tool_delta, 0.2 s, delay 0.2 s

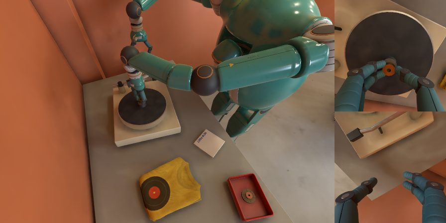R -173 526 858, 0 100 1, -99 0 16, 56, tips 0 -37 146, 12 36 147, -12 35 147. L -155 569 541, 0 100 0, 53 0 -85, 16, tips 0 16 144, 12 -17 146, -12 -17 146. Base. Camera 1447, -4 78 63, 100 5 0

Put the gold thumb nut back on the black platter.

R500500500500500500499t500500500i500500500m500500500 L500500506500500500485t500482492i500516494m500515494 B500500500
